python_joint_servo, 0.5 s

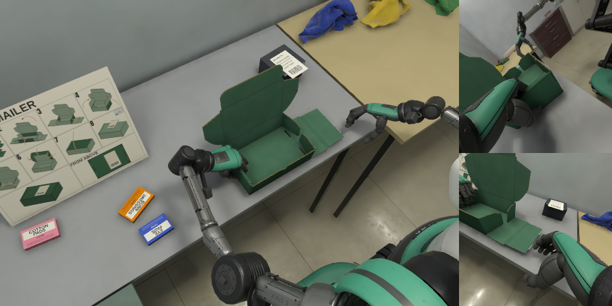R joints -5 53 -2 111 73 -46 7, 459 -258 843, 2 45 -89, 98 17 11, 60, tips 15 9 124, 21 84 125, 4 84 126, -12 85 122, -28 87 109. L joints 51 25 -34 54 92 -88 -91, 539 150 819, -3 -26 -97, 13 96 -26, 3, tips 17 -41 122, 23 -60 125, 4 -58 125, -12 -56 122, -27 -57 110. Torso joints 269. Base. Camera 124 456 1777, 44 -29 -85, -52 -85 2
right.servo_j([-0.081, 0.927, -0.027, 1.935, 1.274, -0.795, 0.114])
right.gripper.move(0.060)
right.move_thumb(0.015, 0.009, 0.124)
right.move_index(0.021, 0.084, 0.125)
right.move_middle(0.004, 0.084, 0.126)
right.move_ring(-0.012, 0.085, 0.122)
right.move_little(-0.028, 0.087, 0.109)
left.servo_j([0.884, 0.439, -0.586, 0.943, 1.607, -1.532, -1.590])
left.gripper.move(0.003)
left.move_thumb(0.017, -0.041, 0.122)
left.move_index(0.023, -0.060, 0.125)
left.move_middle(0.004, -0.058, 0.125)
left.move_ring(-0.012, -0.056, 0.122)
left.move_little(-0.027, -0.057, 0.110)
torso.move(0.269)
base.move(0.000, 0.000, 0.000)

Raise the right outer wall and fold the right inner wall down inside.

right.servo_j([-0.083, 0.921, -0.026, 1.923, 1.291, -0.788, 0.094])
right.move_index(0.021, 0.085, 0.125)
left.servo_j([0.852, 0.419, -0.493, 0.823, 1.735, -1.592, -1.741])
left.gripper.move(0.000)
left.move_thumb(0.019, -0.066, 0.110)
left.move_index(0.020, -0.041, 0.117)
left.move_middle(0.005, -0.051, 0.122)
left.move_ring(-0.011, -0.052, 0.120)
left.move_little(-0.027, -0.056, 0.109)
